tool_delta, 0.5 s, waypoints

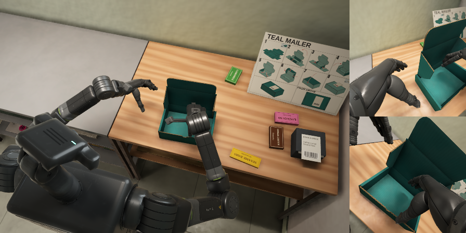R 26 1063 556, -6 100 1, 3 0 100, 96, tips 15 -12 123, 21 105 124, 4 106 126, -13 104 122, -29 103 103. L -149 1027 654, 49 84 -22, -41 0 -91, 96, tips 15 12 123, 21 -106 124, 4 -106 125, -13 -107 121, -28 -104 102. Base. Camera 1969, -3 88 48, 100 4 0

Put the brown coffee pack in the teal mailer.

R459450497499499532500t500499500i500500500m500501500r500503499l502501500 L500500500t500500500i500500500m500500500r500501500l500500500 B500500500
